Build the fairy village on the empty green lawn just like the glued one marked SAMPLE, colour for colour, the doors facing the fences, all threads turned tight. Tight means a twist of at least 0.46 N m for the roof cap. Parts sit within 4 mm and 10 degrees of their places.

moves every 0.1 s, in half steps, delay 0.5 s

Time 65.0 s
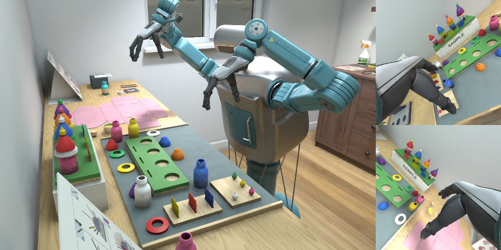C522 R461545549500600500413500450096t515488623i521606624m504606625e479532625 L526566465500600500587500550096t515512623i521394624m504394625e603555448

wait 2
R500502500 L500502500
Re500494503 Le506494500
Re500490506 Le508490500
R500500500e501488507 L500500500e510486502
Re501488507 Le511486503
Re501484510 Le513482502
Re501480510 Le514480503
Re502478511 Le517476503
Re502478511 L500504500e517476503
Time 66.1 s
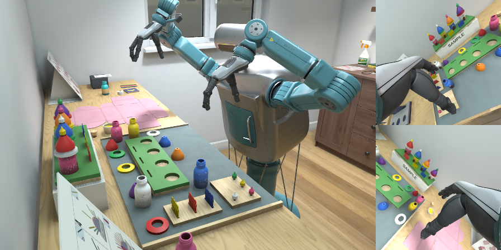C522 R461545549500600500413500450096t515488623i521606624m504606625e479530626 L526566465500600500587500550096t515512623i521394624m504394625e605553448

Re502476511 Le517472503
R500502500e504474513 L500502500e517470506
R500502500e505474511 Le517470506
Re504476510 Le515474505
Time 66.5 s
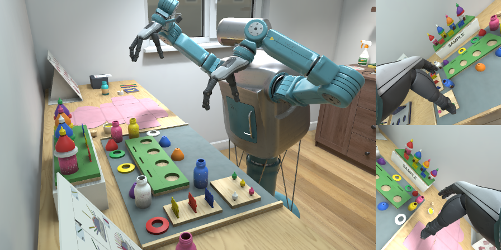C522 R461545549500600500413500450096t515488623i521606624m504606625e479527628 L526566465500600500587500550096t515512623i521394624m504394625e607549449

Re503476509 Le513472505
Re504474510 Le514468506
Re505474509 Le513470505
Re504476507 Le510472505
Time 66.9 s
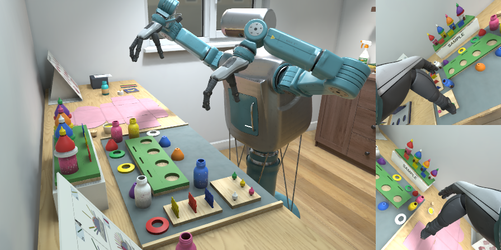C522 R461545549500600500413500450096t515488623i521606624m504606625e480521631 L526566465500600500587500550096t515512623i521394624m504394625e611543450

Re504476507 L500500500e510470505
Re504476507 Le510470505
Re503476506 Le510472505
R500498500e505474506 Le508466503
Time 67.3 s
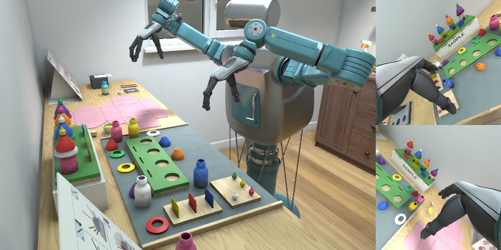C522 R461545549500600500413500450096t515488623i521606624m504606625e481516633 L526566465500600500587500550096t515512623i521394624m504394625e614537451

Re504474504 Le507470504
Re504474504 L500498500e507470504
Re504476504 Le507470504
Re503482503 Le504476504
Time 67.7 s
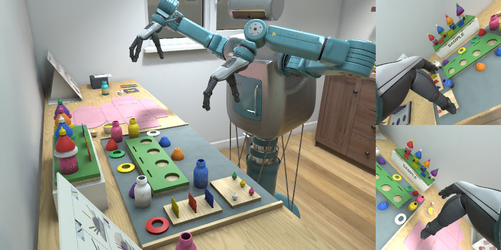C522 R461545549500600500413500450096t515488623i521606624m504606625e482511634 L526566465500600500587500550096t515512623i521394624m504394625e615531452

R500500500e503488503 Le503484500
Re501490501 L500498500e501488501
Le501492501
hold
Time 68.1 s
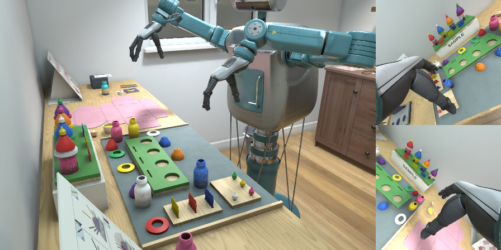C522 R461545549500600500413500450096t515488623i521606624m504606625e483505635 L526566465500600500587500550096t515512623i521394624m504394625e617524453

hold
hold
hold
hold
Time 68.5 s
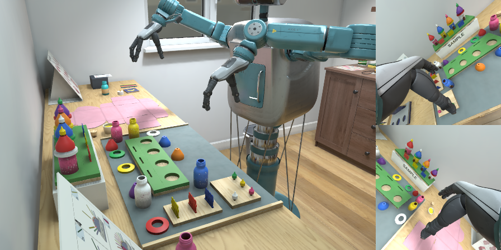C522 R461545549500600500413500450096t515488623i521606624m504606625e483503635 L526566465500600500587500550096t515512623i521394624m504394625e617521453

L500498500 B503502499
B513506494
B527512488
B540517483
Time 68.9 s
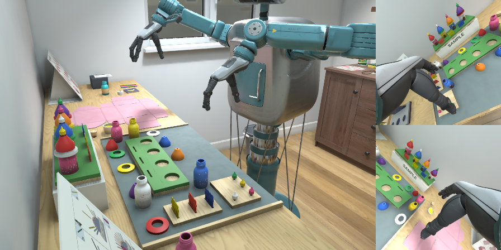C522 R461545549500600500413500450096t515488623i521606624m504606625e483503635 L526566465500600500587500550096t515512623i521394624m504394625e617521453

B548521480
R499500499 B552522479
B550522479
B544519481
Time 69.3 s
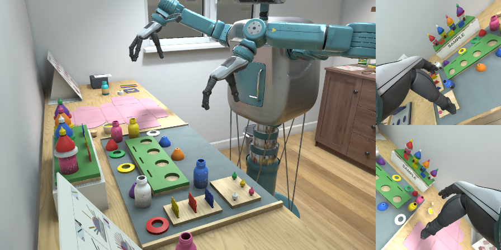C522 R459544548500600500413500451096t515488623i521606624m504606625e480503632 L523566463500600500587500549096t515512623i521394624m504394625e611521448

B535515485
B522509490
hold
hold
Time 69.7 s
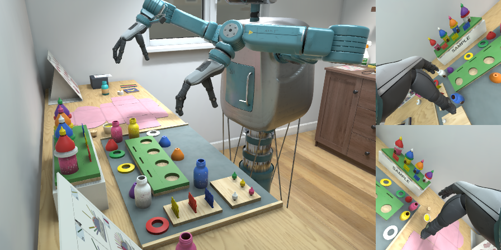C522 R442545538500600500410500457096t515488623i521606624m504606625e469503621 L501566449500600500590500543096t515512623i521394624m504394625e588521428

hold
hold
hold
hold
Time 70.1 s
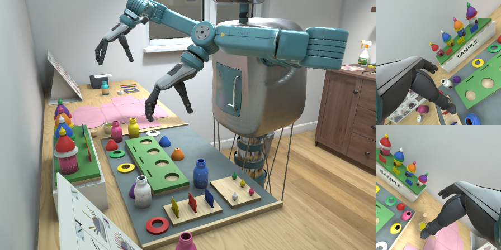C522 R431545532500600500408501460096t515488623i521606624m504606625e463503616 L486566441500600500592499539096t515512623i521394624m504394625e576521420

hold
L488520487500486500500t500497501i500503501m500503500
L473542470500470500500t500492501i500508501m500509500
L462562458500458500500t500488501i500511501m500512500
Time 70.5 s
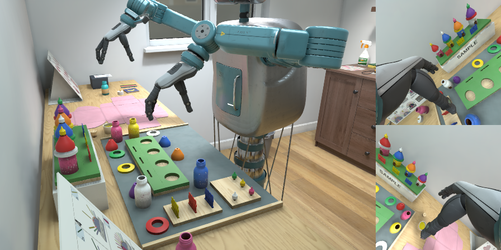C522 R432545533500600500408500460096t515488623i521606624m504606625e463503616 L487566442500600500592500540096t515512623i521394624m504394625e576521420

L456570450500450500500t500489500i500512500m500512500
L453576447499446502500t500489500i500511500m500512500
L452576446499446502500t500496500i500502500m500502500
L455572448499448502500t500484500i500509500m500506500e429520519
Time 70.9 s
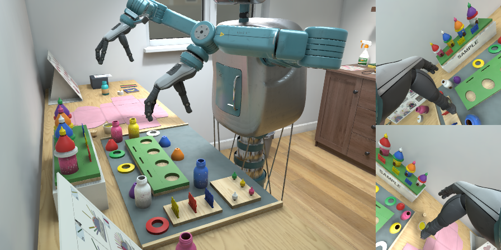C522 R432545533500600500408500460096t515488623i521606624m504606625e463503616 L486569440500600500589500546096t515511624i521396625m504396625e573522420

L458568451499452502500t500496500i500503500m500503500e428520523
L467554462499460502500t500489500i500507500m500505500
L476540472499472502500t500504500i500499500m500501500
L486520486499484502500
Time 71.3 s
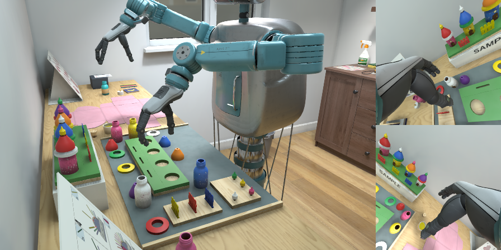C522 R432545533500600500408500460096t515488623i521606624m504606625e463503616 L477583430500600500568499574070t515496624i521412626m504411625e560526422

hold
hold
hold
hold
